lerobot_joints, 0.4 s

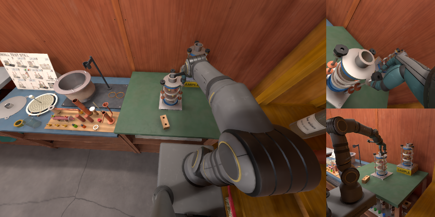R joints 21 -11 31 118 -5 30 14, 474 82 253, 11 -1 -99, 99 1 11, 16, tips 13 18 105, 13 55 105, 5 38 53. Torso joints 508. Base. Camera 9 163 666, 54 3 -84, 6 -100 0
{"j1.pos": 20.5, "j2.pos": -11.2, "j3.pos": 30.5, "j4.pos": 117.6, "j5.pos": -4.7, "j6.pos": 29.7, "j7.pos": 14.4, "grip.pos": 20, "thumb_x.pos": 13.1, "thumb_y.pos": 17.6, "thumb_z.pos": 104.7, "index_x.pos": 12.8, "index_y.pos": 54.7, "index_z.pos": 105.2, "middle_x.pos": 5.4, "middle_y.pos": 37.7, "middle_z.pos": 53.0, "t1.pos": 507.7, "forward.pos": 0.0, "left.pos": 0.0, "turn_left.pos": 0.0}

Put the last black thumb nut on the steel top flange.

{"j1.pos": 20.8, "j2.pos": -10.1, "j3.pos": 30.8, "j4.pos": 117.0, "j5.pos": -5.4, "j6.pos": 30.0, "j7.pos": 14.8, "grip.pos": 1, "thumb_x.pos": 13.7, "thumb_y.pos": 28.0, "thumb_z.pos": 102.9, "index_x.pos": 14.4, "index_y.pos": 46.0, "index_z.pos": 102.9, "middle_x.pos": 5.4, "middle_y.pos": 37.7, "middle_z.pos": 52.9, "t1.pos": 507.7, "forward.pos": 0.0, "left.pos": 0.2, "turn_left.pos": 0.0}
